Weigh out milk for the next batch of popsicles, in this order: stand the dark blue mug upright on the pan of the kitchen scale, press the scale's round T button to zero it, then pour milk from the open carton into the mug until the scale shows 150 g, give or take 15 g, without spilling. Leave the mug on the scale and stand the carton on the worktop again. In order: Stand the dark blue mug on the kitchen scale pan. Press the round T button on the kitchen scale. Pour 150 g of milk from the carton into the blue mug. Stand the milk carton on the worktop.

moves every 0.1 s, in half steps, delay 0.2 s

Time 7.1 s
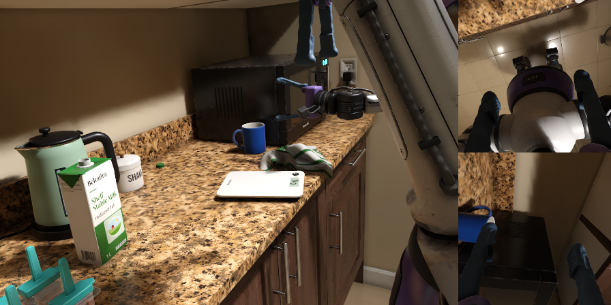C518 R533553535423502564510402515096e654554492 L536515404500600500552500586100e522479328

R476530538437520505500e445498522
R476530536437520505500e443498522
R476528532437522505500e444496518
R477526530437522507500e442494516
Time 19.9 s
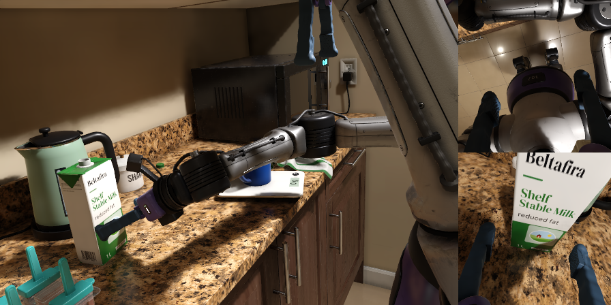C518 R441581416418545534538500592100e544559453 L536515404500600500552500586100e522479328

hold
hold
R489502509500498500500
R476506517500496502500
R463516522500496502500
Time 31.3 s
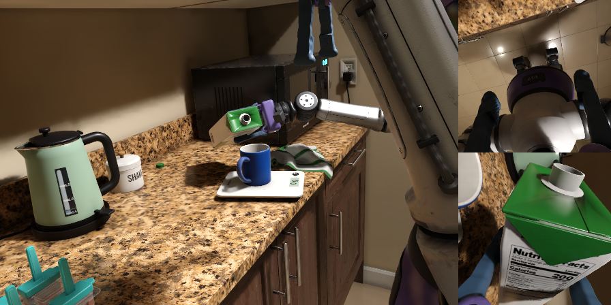C518 R498566512402514489483407533059e628575497 L536515404500600500552500586100e522479328

R498498502525500513500
R500496502521500510500
R500492500517500508500e500508498
R500488500513500508500e500504498
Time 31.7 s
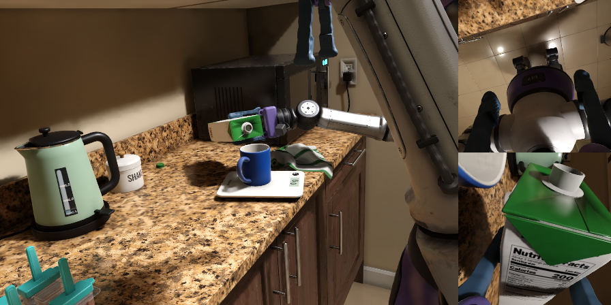C518 R498567513401507491492401515059e628580495 L536515404500600500552500586100e522479328

R500488500511500507500
R500492500508500505500
hold
hold
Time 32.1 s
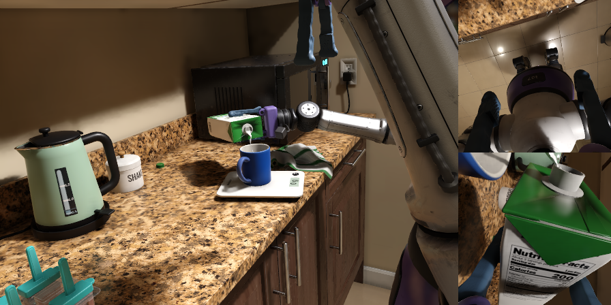C518 R498565513400503492496400507059e628581495 L536515404500600500552500586100e522479328

R502496498
hold
R500496498
R500494498504500502500
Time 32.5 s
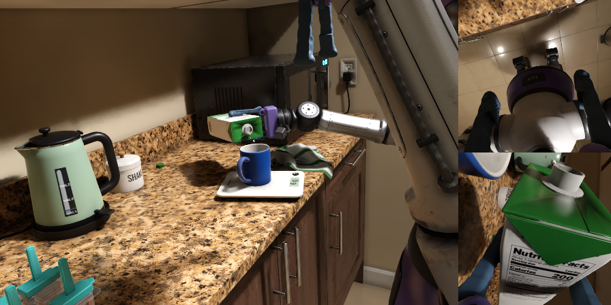C518 R498565513400503492496400507059e628581495 L536515404500600500552500586100e522479328

R500494498506500503500
R500494498
R500494498504500502500
hold
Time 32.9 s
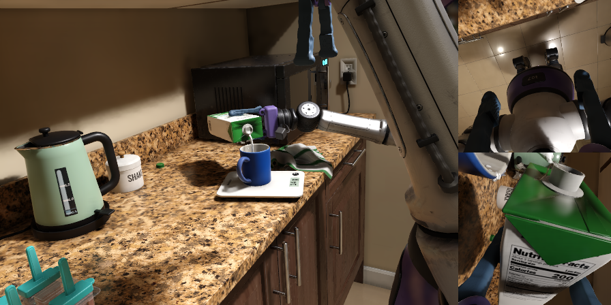C518 R498565513400502492497400505059e628581495 L536515404500600500552500586100e522479328

hold
hold
hold
hold
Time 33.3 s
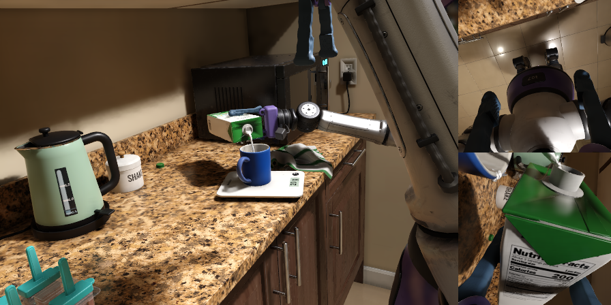C518 R498564513400502492498400504059e628582494 L536515404500600500552500586100e522479328

R502496498
hold
hold
R500496498
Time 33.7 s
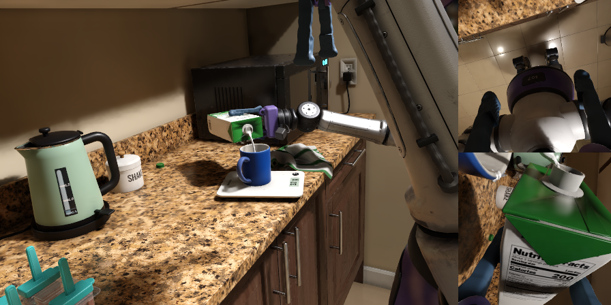C518 R498564513400502492498400504059e628582494 L536515404500600500552500586100e522479328

hold
hold
R500496500502500500500
R500494500504500502500
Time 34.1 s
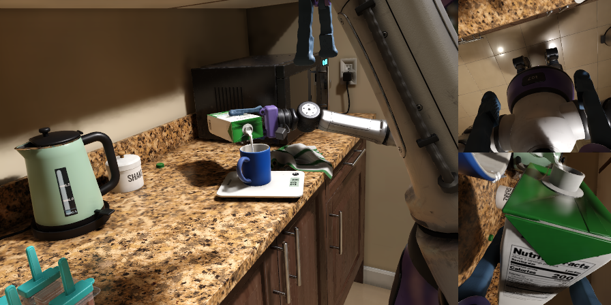C518 R498564513400502492498400504059e628582494 L536515404500600500552500586100e522479328

R502492498506500503500
R502494498506500503500
hold
hold
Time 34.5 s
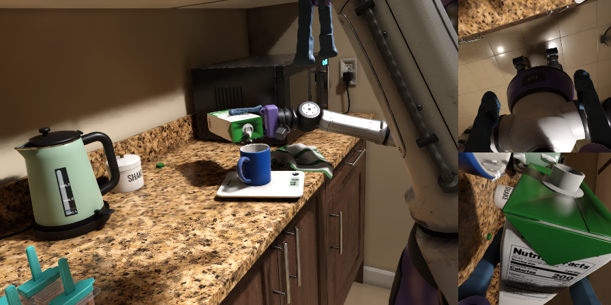C518 R498563513400500492499400501059e628582494 L536515404500600500552500586100e522479328

R500496500
hold
hold
R500498498502500502500
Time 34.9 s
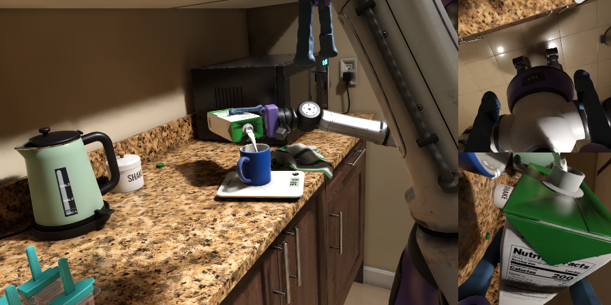C518 R498563513400500492500400501059e628582494 L536515404500600500552500586100e522479328

R500496498504500502500
hold
R502494500
R502494500502500500500
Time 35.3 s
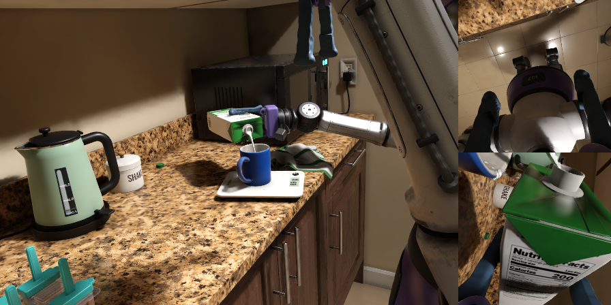C518 R498563513400500492500400500059e628583494 L536515404500600500552500586100e522479328

R500496500
hold
hold
hold
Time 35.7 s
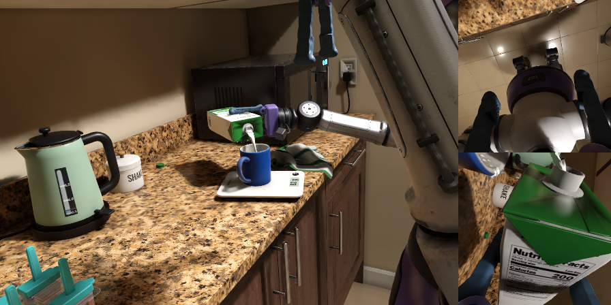C518 R498563513400500492500400499059e627583494 L536515404500600500552500586100e522479328

R502496498502500502500
hold
hold
hold
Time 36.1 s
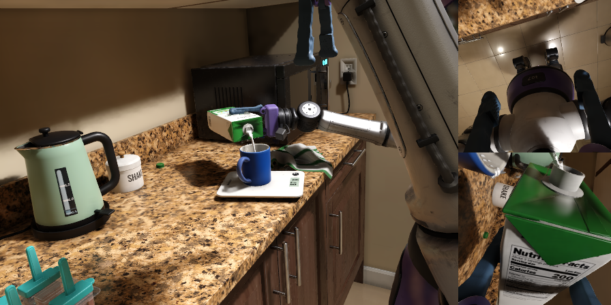C518 R498563513400499492501400499059e628583494 L536515404500600500552500586100e522479328

hold
hold
hold
hold
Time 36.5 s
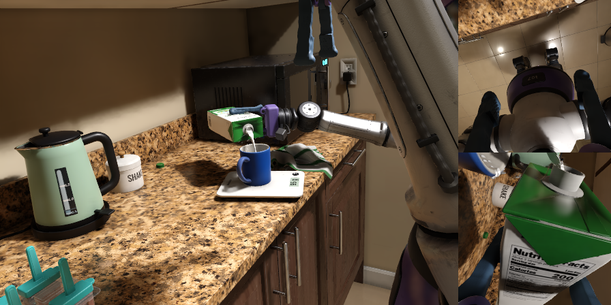C518 R498563513400499492501400499059e628583494 L536515404500600500552500586100e522479328

hold
R500496500502500500500
hold
hold
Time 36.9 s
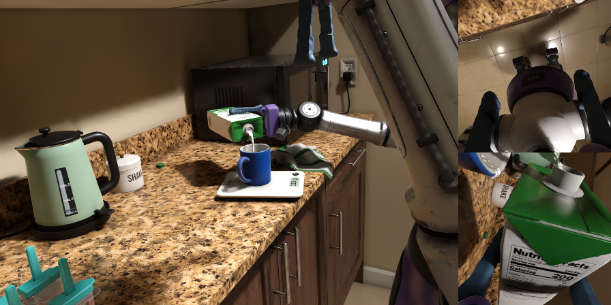C518 R498563513400499492501400498059e628583494 L536515404500600500552500586100e522479328

hold
hold
hold
R500496498
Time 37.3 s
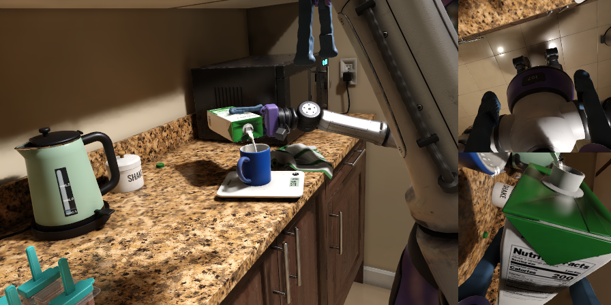C518 R498563513400499492501400498059e627583494 L536515404500600500552500586100e522479328

hold
hold
hold
hold
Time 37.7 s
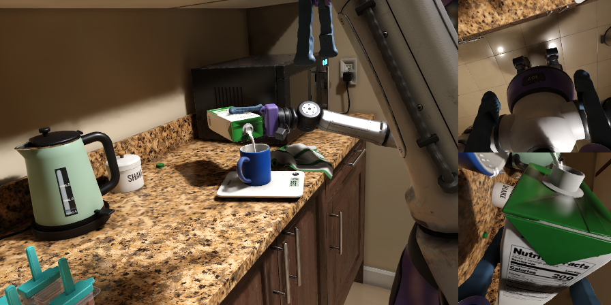C518 R498563513400499492501400498059e627583494 L536515404500600500552500586100e522479328

hold
R500498500
R500500500498500500500
R500504500494500497500
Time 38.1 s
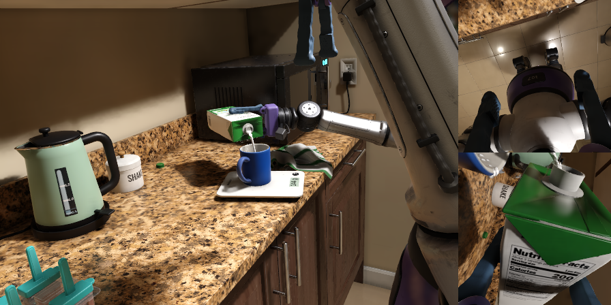C518 R498563513400499492501400498059e627583494 L536515404500600500552500586100e522479328

R500506500491500495500
R500506500489500495500
R500508498485500492500
R500504496483500490500
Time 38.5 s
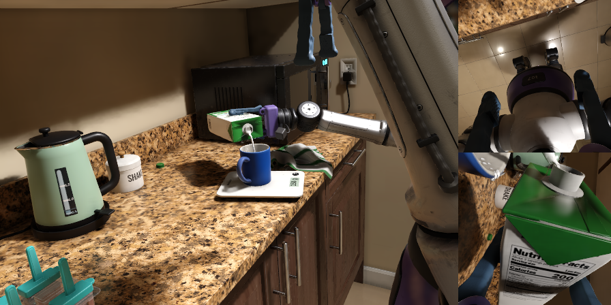C518 R498565513400502492497400505059e628582494 L536515404500600500552500586100e522479328

R500502496479500490500
R500496496472500485500
R499492494466500480500e499460512
R495484489462500480500e489458513
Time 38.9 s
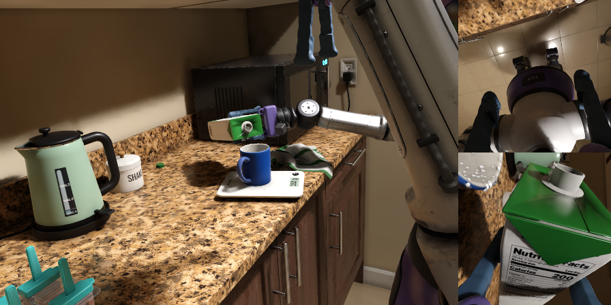C518 R498566512401511490487404524059e628576496 L536515404500600500552500586100e522479328

R488480481460498477500
R464484458466492478500
R441490435472488479500
R426496421476486479500
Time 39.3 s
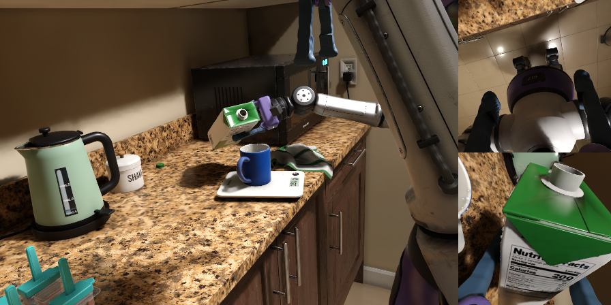C518 R494563507405524483470419550059e622569498 L536515404500600500552500586100e522479328

R425498417480486482500e410486496
R427500411482486484500
R432498410484486484500
R436500406484486482500
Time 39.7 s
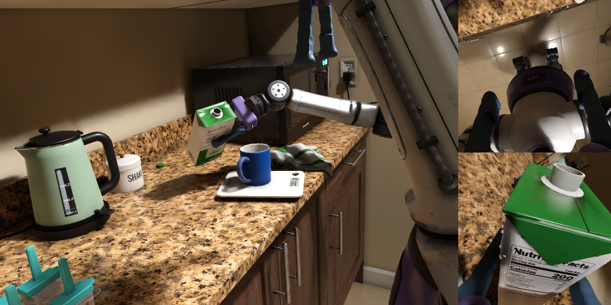C518 R478563489412535467452435559059e602567497 L536515404500600500552500586100e522480328

R442500403482486482500e418486475
R449500400482486484500e423488471
R453500400482486484500e425488467
R455500396482486482500e426488462
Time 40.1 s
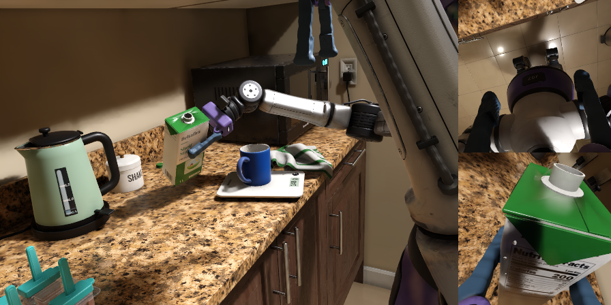C518 R464564467422541452437452561059e583565491 L536515404500600500552500586100e522479328

R457500395484486482500e430492456
R462500393484486484500e431494452
R463500395482486484500e435492448
R463500395482486484500e434488442
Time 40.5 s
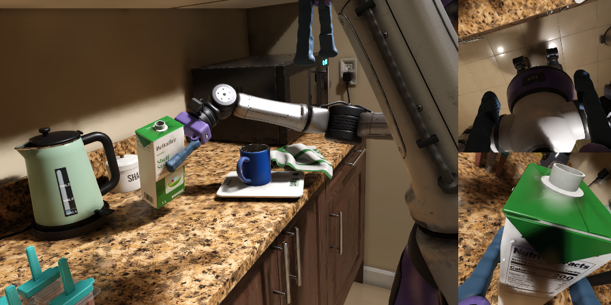C518 R453564441436543436423474558059e567563481 L536515404500600500552500586100e522479328

R464500393484486484500
R465500395484486484500
R469504404484488484500
R476518427487492487500
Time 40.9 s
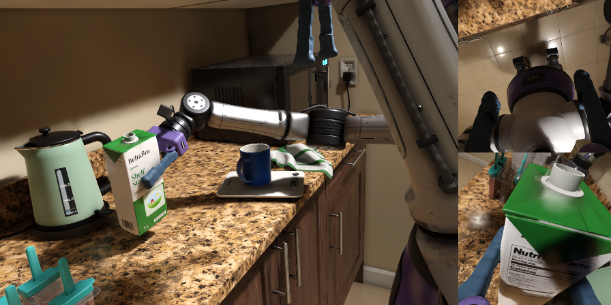C518 R445565417450541424415492551059e552561466 L536515404500600500552500586100e522479328

R485532454493494493500
R496536483496498498500
R504532502
R507522513
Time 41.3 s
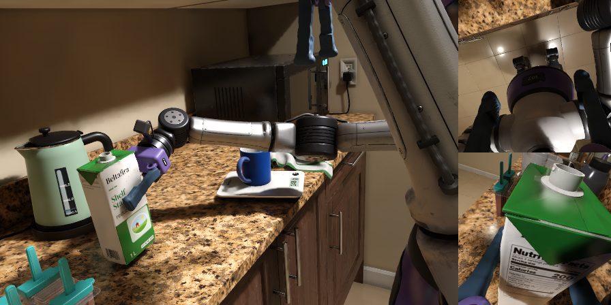C518 R442571408455539420413499548059e546564456 L536515404500600500552500586100e522479328

R507512511
R505506507
R502506504
hold
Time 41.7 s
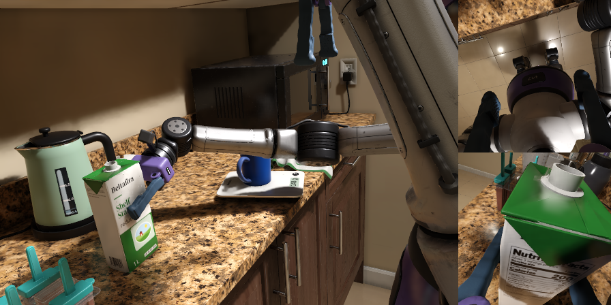C518 R443574410455538420413499549059e547566458 L536515404500600500552500586100e522479328

hold
R498504500500500498517
hold
hold
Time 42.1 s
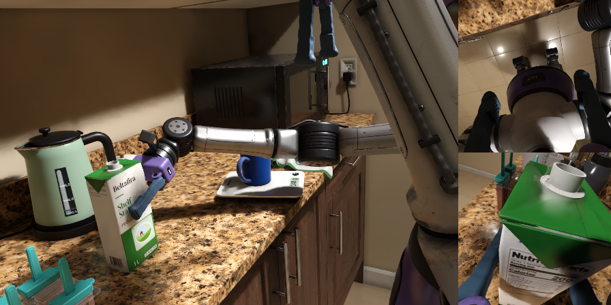C518 R443574411455538419413500549059e547566457 L536515404500600500552500586100e522479328

hold
R502500502500500500511
R507494513e506490515
R515486526502500498513e517490526
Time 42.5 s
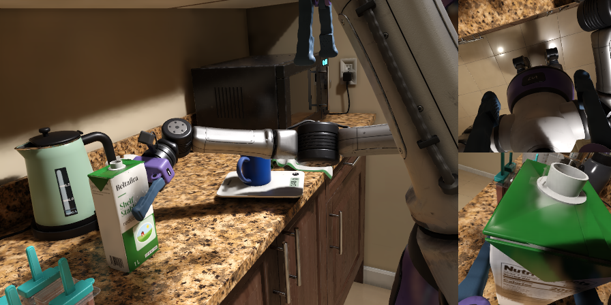C518 R443575411455539419413500549087e547566457 L536515404500600500552500586100e522479328

R531468544507506495500e530482552
R546452557513514489500
R554440558522522484500
R555440550526526483500
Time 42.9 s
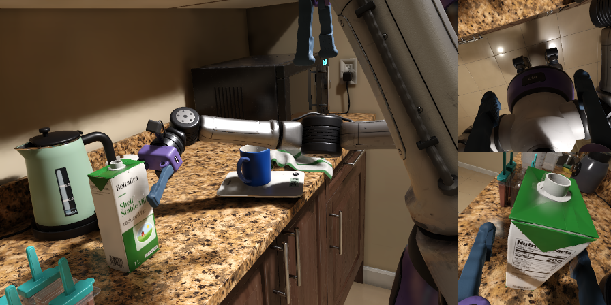C518 R450569420452545424416501554100e554562468 L536515404500600500552500586100e522479328

R540454537520520486500
R524472523513512489500
R511490509507506495500
hold
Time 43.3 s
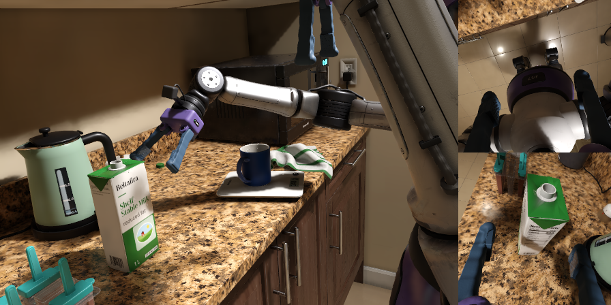C518 R459558428447561441425500566100e562550478 L536515404500600500552500586100e522479328

R500500500
hold
hold
hold
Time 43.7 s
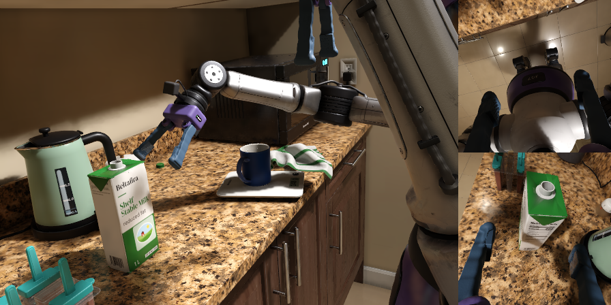C518 R459558429447561441426500567100e563549478 L536515404500600500552500586100e522479328

hold
R498502500
hold
hold
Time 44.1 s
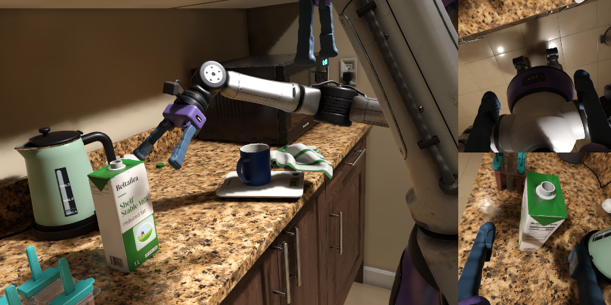C518 R459558429447561441426500567100e563549478 L536515404500600500552500586100e522479328

hold
hold
hold
hold
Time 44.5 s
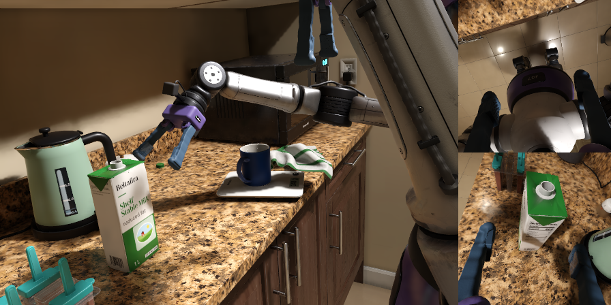C518 R459558429447561441426500567100e562550478 L536515404500600500552500586100e522479328

hold
hold
hold
hold
